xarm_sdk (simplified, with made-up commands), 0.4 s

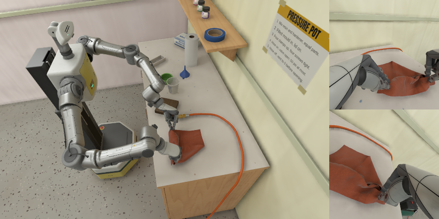R 606 -593 53, 1 -2 -100, 95 -30 1, 0, tips 17 40 135, 18 54 135, 7 49 67, -11 46 60. L 621 -416 80, 0 -57 -82, -100 6 -4, 0, tips 17 -43 136, 23 -56 136, 7 -48 68, -11 -47 60. Camera 572 -1055 984, 1 65 -76, 99 -10 -7
right.set_servo_cartesian([606.2, -593.0, 52.9, 179.2, 0.7, 72.3])
right.set_gripper_position(0)
right.move_thumb(16.7, 39.6, 134.6)
right.move_index(18.2, 53.7, 135.1)
right.move_middle(6.7, 49.0, 67.5)
right.move_ring(-10.8, 46.2, 60.3)
left.set_servo_cartesian([621.5, -415.6, 79.7, -177.5, -34.8, -94.9])
left.set_gripper_position(0)
left.move_thumb(17.1, -42.7, 136.2)
left.move_index(22.8, -55.9, 136.1)
left.move_middle(6.8, -48.3, 67.7)
left.move_ring(-10.8, -47.2, 59.9)

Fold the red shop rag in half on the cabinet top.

right.set_servo_cartesian([666.1, -578.0, 113.8, 172.9, 4.3, 74.2])
right.set_gripper_position(1)
right.move_thumb(21.7, 76.4, 117.5)
right.move_index(25.6, 20.7, 116.2)
right.move_middle(6.8, 48.2, 68.1)
right.move_ring(-10.8, 45.8, 60.4)
left.set_servo_cartesian([667.3, -400.3, 123.7, -170.6, -36.1, -99.8])
left.move_thumb(19.6, -65.2, 128.6)
left.move_index(21.1, -39.0, 129.4)
left.move_middle(6.7, -48.3, 67.8)
left.move_ring(-10.8, -47.3, 59.9)
